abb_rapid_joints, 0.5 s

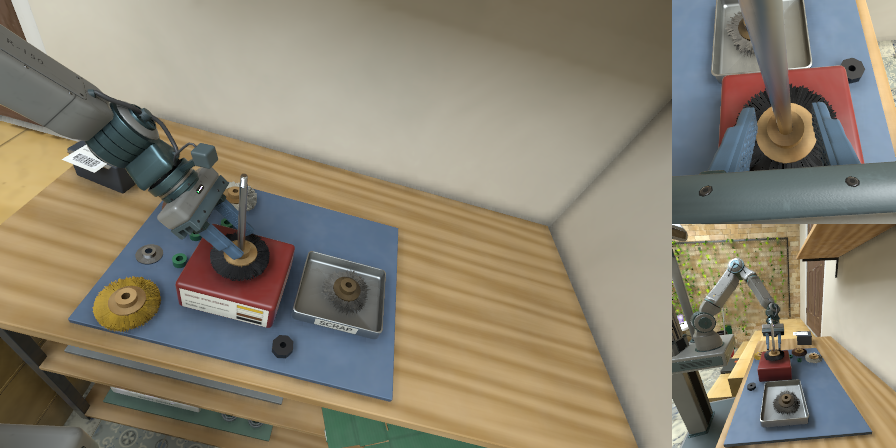R joints -29 38 -53 122 -35 32 -65, 437 -260 147, -13 -73 -67, -99 17 0, 44. Torso joints 503. Camera 51 -317 605, 70 -16 -70, -1 -98 22
MoveAbsJ [-29.1,38.4,-52.9,122.3,-35.5,31.7,-65.5], vmax, fine, tool0;
g_MoveTo 43.9;
Set_torso [503.3];

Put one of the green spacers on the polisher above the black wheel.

MoveAbsJ [-37.4,38.0,-49.3,121.1,-31.7,40.2,-60.5], vmax, fine, tool0;
